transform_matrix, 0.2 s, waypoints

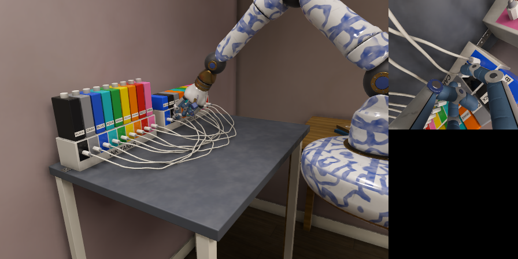R 706 -27 60, 57 3 -82, 82 4 57, 33, tips 0 28 102, 20 12 146, -20 12 146. Base. Camera 36 803 352, 57 -76 -31, -81 -59 -4
matrix: -0.046 0.818 0.573 0.706 0.999 0.038 0.025 -0.027 -0.001 0.574 -0.819 0.060; gripper: 0.033; thumb: 0.000 0.028 0.102; index: 0.020 0.012 0.146; middle: -0.020 0.012 0.146
base: 0.000 0.000 0.000

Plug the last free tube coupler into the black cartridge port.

matrix: -0.048 0.819 0.571 0.676 0.999 0.042 0.025 -0.028 -0.003 0.572 -0.820 0.089; thumb: 0.000 0.028 0.103; index: 0.019 0.011 0.146
base: 0.001 0.000 0.000
